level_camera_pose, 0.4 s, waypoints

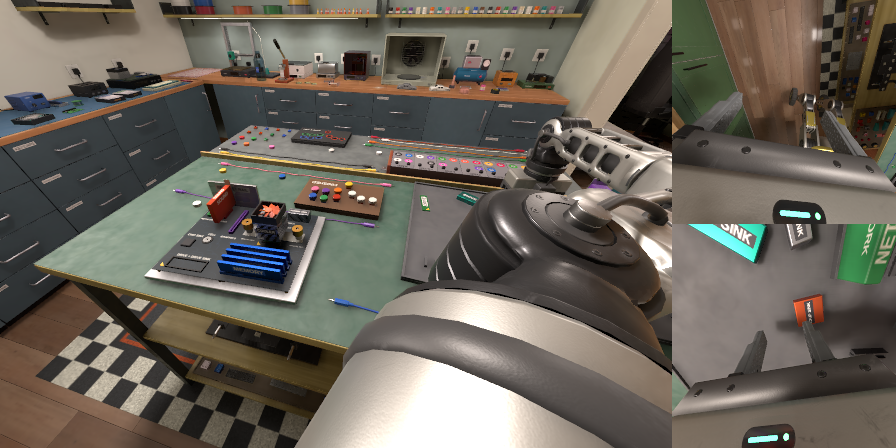R 443 383 480, 0 100 -1, 99 0 -12, 51. L -499 123 -204, 0 100 0, 57 0 82, 110. Base. Head -55 40. Camera 440, 0 64 77, 100 0 0
R611596370500600499599500488051 L375531199500600500557500582110 B500500500 E500500

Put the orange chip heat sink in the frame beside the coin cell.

R621598371500600500600500491051
